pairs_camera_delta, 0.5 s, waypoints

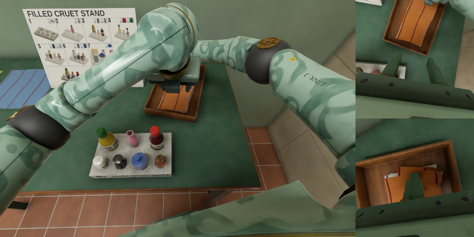R 48 -220 750, 11 7 99, 98 17 -12, 0. L -5 -89 443, 4 16 99, 100 6 -5, 56. Base. Head -15 56. Camera 1327, 0 -56 -83

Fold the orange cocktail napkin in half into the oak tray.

R: position x=+4 y=+0 z=+1 rotation rx=-0.1 ry=+0.0 rz=+0.0 | L: position x=+0 y=+0 z=+0 | base forward=+0 left=+0 turn_left=+0.0
